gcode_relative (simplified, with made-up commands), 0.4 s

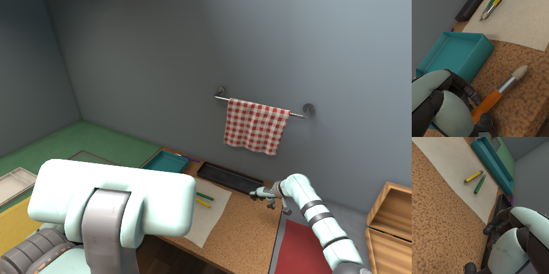R 624 -133 878, 14 -1 -99, 14 99 1, 30, tips 13 10 91, 13 69 91, 5 36 62. L 425 379 797, 0 0 -100, -97 24 0, 6, tips 15 -25 90, 16 -49 91, 5 -37 62. Base. Camera 11 -152 1559, 76 34 -55, 43 -90 4

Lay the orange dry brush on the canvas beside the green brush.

T1 G91 G1 X0.0 Y0.0 Z0.0 A0.0 B0.0 C0.0 S29.7
T2 G91 G1 X0.0 Y0.1 Z6.2 A0.0 B0.0 C0.0 S0.0
T2 M100 (thumb) 0.5 -0.9 -1.3
T2 M100 (index) 0.4 1.2 -1.3
T2 M100 (middle) 0.0 0.1 -2.7
